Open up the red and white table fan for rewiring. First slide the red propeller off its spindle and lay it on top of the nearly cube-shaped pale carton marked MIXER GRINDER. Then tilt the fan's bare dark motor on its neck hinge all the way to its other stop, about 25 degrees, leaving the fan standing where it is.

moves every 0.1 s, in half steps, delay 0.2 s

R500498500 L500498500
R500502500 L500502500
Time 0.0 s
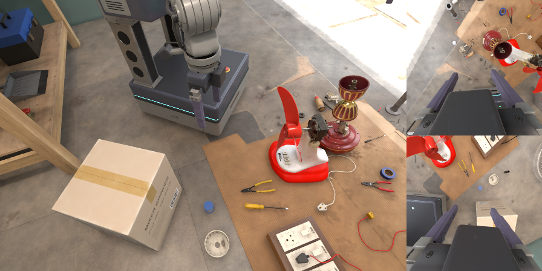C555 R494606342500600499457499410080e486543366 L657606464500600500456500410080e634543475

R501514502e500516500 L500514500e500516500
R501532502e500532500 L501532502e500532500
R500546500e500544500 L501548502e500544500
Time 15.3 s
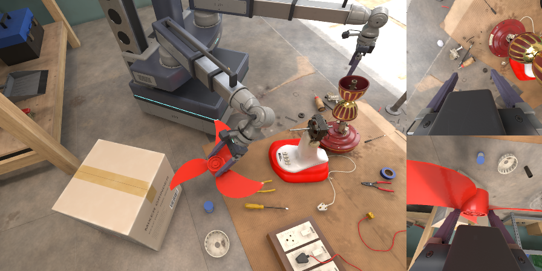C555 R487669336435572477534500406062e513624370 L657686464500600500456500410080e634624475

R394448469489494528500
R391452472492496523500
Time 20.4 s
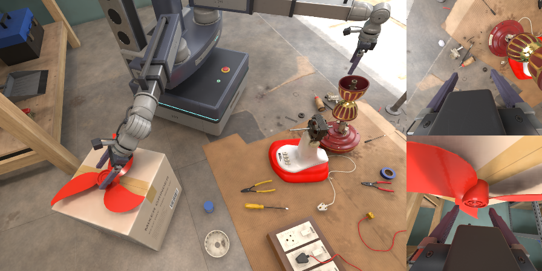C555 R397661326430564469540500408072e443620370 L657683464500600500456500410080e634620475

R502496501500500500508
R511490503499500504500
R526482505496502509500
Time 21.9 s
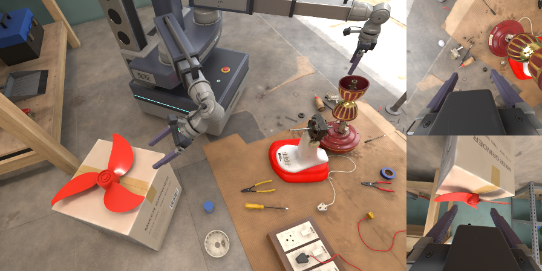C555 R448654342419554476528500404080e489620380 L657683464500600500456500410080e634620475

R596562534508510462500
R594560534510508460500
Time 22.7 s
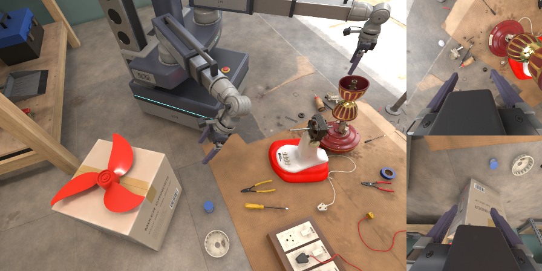C555 R486676355455589493516500401080e502620381 L657683464500600500456500410080e634620475

R594526526506506461500
R594520526506506461500
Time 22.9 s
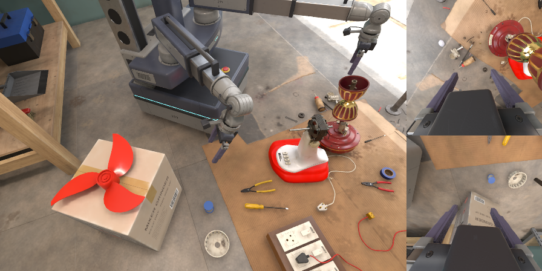C555 R498680359470595496514500401080e503620382 L657683464500600500456500410080e634620475

R597514528504504460500
R598508525504504460500
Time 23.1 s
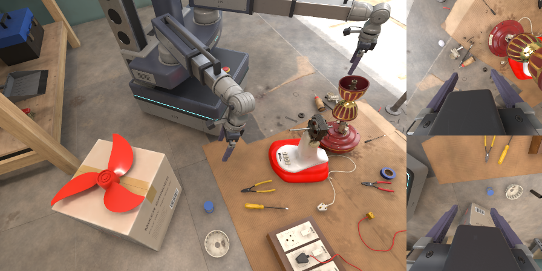C555 R505682361480598498512500401080e505620383 L657683464500600500456500410080e634620475

R600502525504504460500
R602496524504504460500
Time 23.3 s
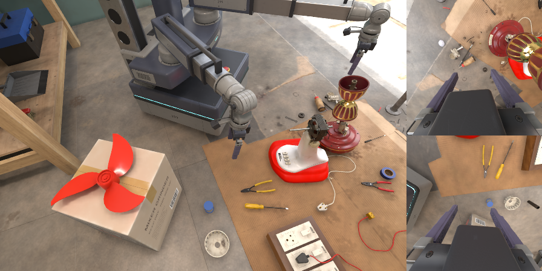C555 R515683364493600499511500401080e506620385 L657683464500600500456500410080e634620475

R602490524504504460500
R606484523504504460500
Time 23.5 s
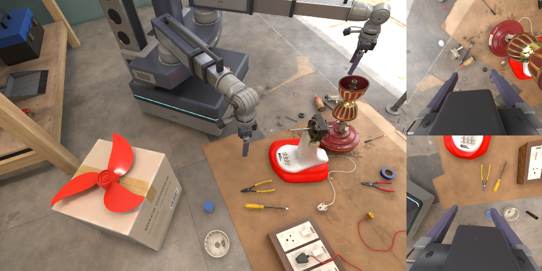C555 R525683366507600501509500400080e507620386 L657683464500600500456500410080e634620475

R606478523504504460500
R608472522502504460500
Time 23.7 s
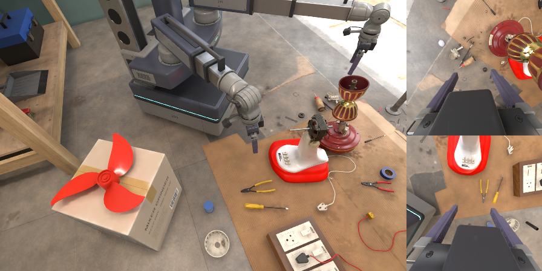C555 R539681369524597502507500400080e509620388 L657683464500600500456500410080e634620475

R607466521502504460500
R605462519502502460500
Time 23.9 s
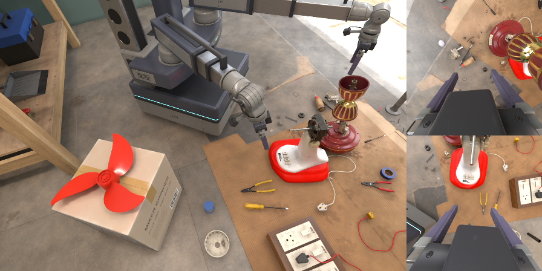C555 R550678372537593502506500400080e511620389 L657683464500600500456500410080e634620475

R596460517501502465500
R580464513500502469500
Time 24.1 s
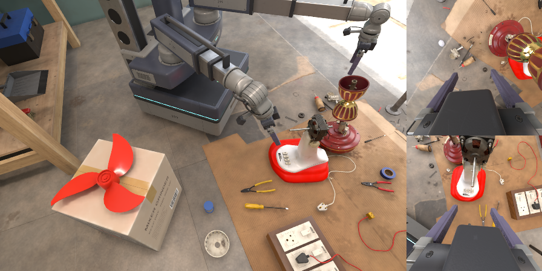C555 R560675374549587503505500400080e513620391 L657683464500600500456500410080e634620475

R559470511500502477500
R541478505500502484500
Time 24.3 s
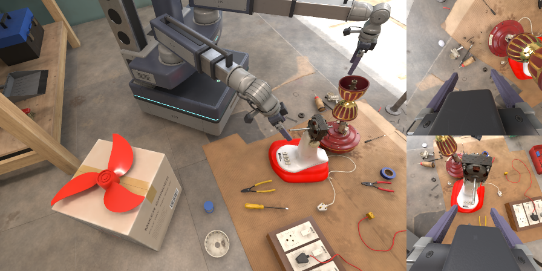C555 R566672375555583503505500400080e516620392 L657683464500600500456500410080e634620475

R521486502
hold
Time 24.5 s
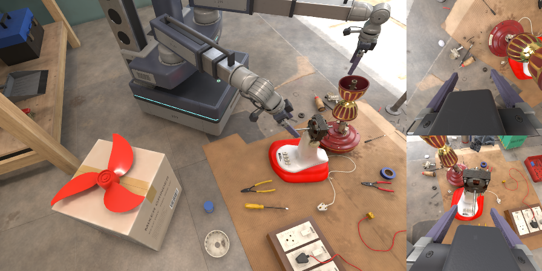C555 R571670376561579502504500400080e517620393 L657683464500600500456500410080e634620475

hold
hold
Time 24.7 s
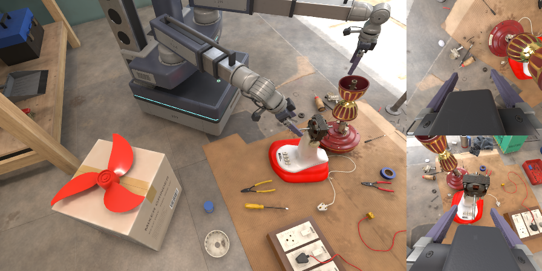C555 R572670376561579502504500400080e517620393 L657683464500600500456500410080e634620475

hold
R506498500
R517498502
R532502502501500502500
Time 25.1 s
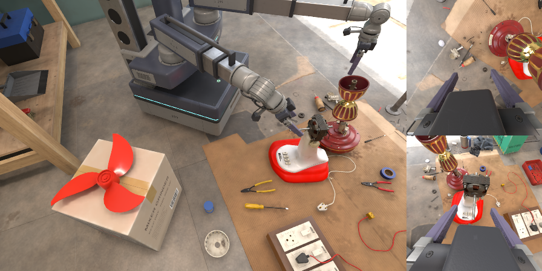C555 R572670376561579502504500400080e517620393 L657683464500600500456500410080e634620475

R542506501500500506500
R548514501499500513500
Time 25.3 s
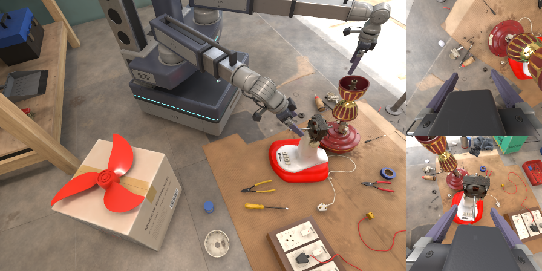C555 R574670376561579502504500400080e520620393 L657683464500600500456500410080e634620475

R550518501500500516500
R548520501501500518500
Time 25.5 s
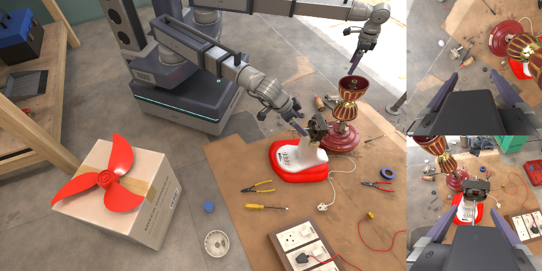C555 R579671376559581502504500400080e526620392 L657683464500600500456500410080e634620475

R542518501498500517500
R536514503498500515500
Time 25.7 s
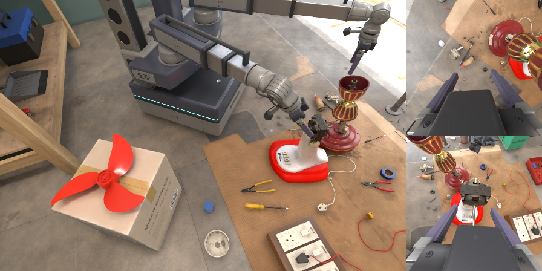C555 R584673376554584502504500400080e534620391 L657683464500600500456500410080e634620475

R532508502499500511500
R527504501500500506500
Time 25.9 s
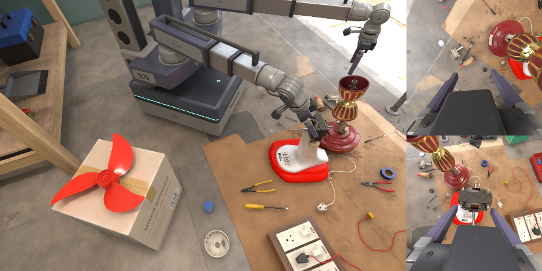C555 R588675376549587502504500400080e540620392 L657683464500600500456500410080e634620475

R523502500501500504500
R515500500
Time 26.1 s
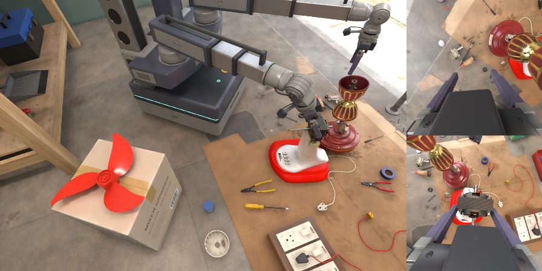C555 R591676376546589502504500400080e544620391 L657683464500600500456500410080e634620475

R508498500
R504498501
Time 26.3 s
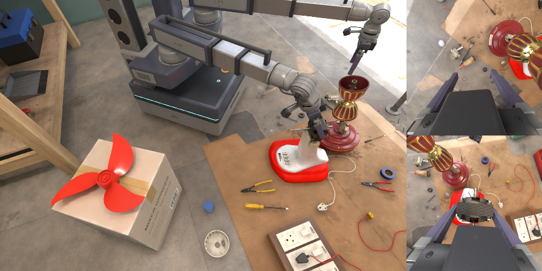C555 R593676377545590502504500400080e547620391 L657683464500600500456500410080e634620475

R502498501500500500493
hold
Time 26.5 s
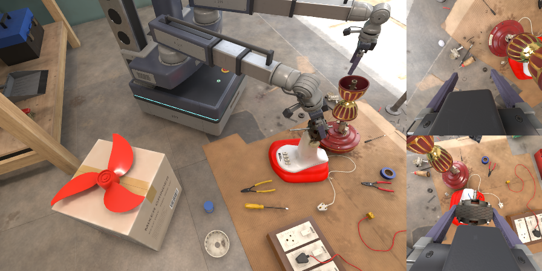C555 R594676377544590502504500400080e547620391 L657683464500600500456500410080e634620475

hold
R500498500500500500493
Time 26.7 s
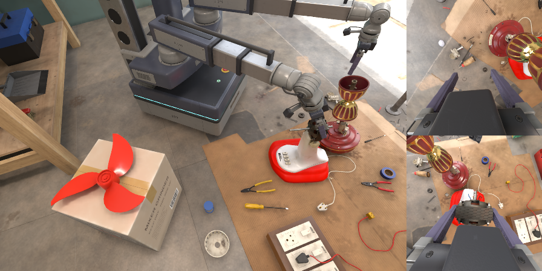C555 R594676377544590502504500400080e547620391 L657683464500600500456500410080e634620475

hold
hold
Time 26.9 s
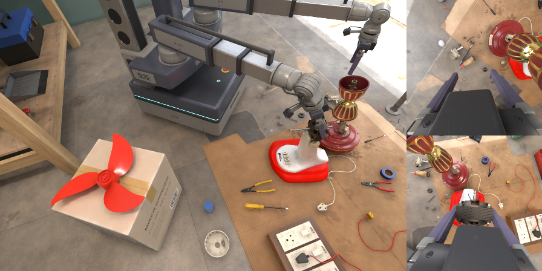C555 R594676377544590502504500400074e547620391 L657683464500600500456500410080e634620475

R498496501500500500493
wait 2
R500498500
R502498501
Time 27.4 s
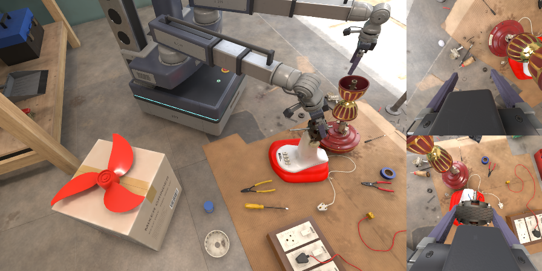C555 R594676377544590502504500400074e547620391 L657683464500600500456500410080e634620475

R506500500501500502500
R511502501499500504500
R517504502
R521504501501500504500 L500500500
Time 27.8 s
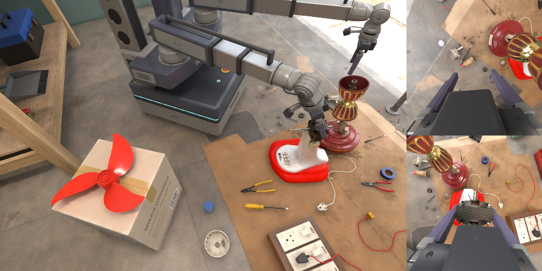C555 R594676377544590501504500400074e548620391 L657683464500600500456500410080e634620475

R523504502501500504500
R525502501
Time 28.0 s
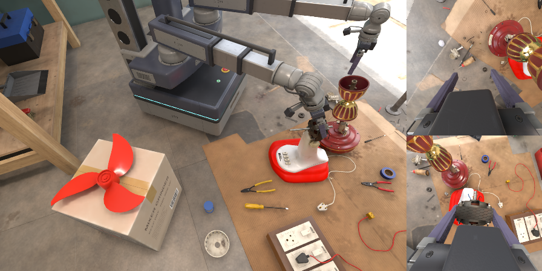C555 R595677377542591501504499400074e550620391 L657683464500600500456500410080e634620475

R525502501501500504500
R525502501
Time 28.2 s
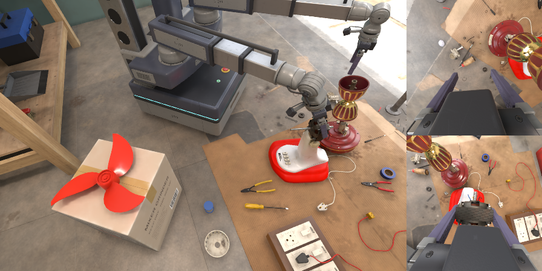C555 R596677377540592501504499400074e552620391 L657683464500600500456500410080e634620475

R525502501501500504500
R525502501501500504500
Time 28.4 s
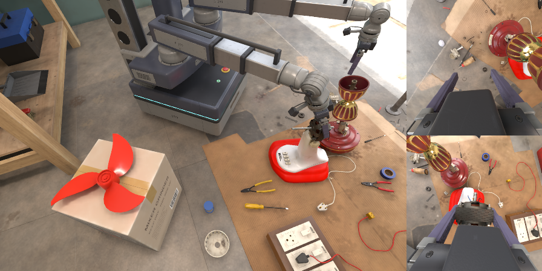C555 R598678377538592501504499400074e555620391 L657683464500600500456500410080e634620475

R525504501502500506500
R523504502502500506500
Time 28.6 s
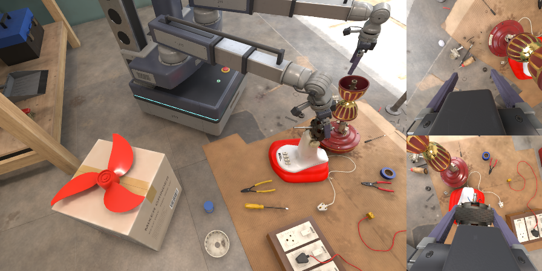C555 R599678377536593501504499400074e557620391 L657683464500600500456500410080e634620475

R521504501502500506500
R521504501502502508500
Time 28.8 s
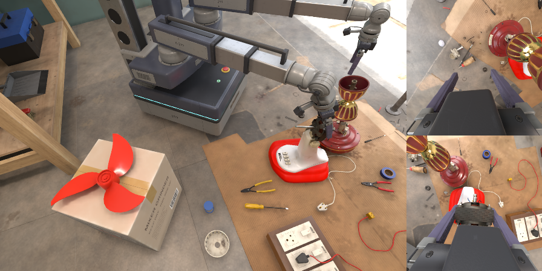C555 R601679377533594501504499400074e560620391 L657683464500600500456500410080e634620475

R519504501502502508500
R519506501501500510500
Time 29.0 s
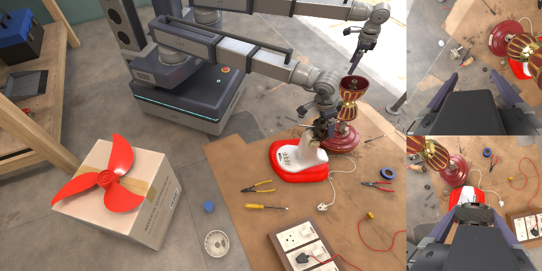C555 R602680377530595501504499400074e563620390 L657683464500600500456500410080e634620475

R517506502501500512500
R517506502502500514500
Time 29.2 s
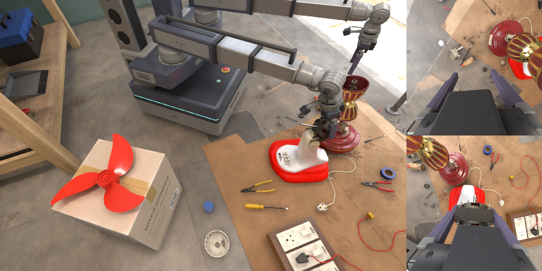C555 R603681377526597500504499400074e566620390 L657683464500600500456500410080e634620475

R515506502501502512500
R513504501501502512500
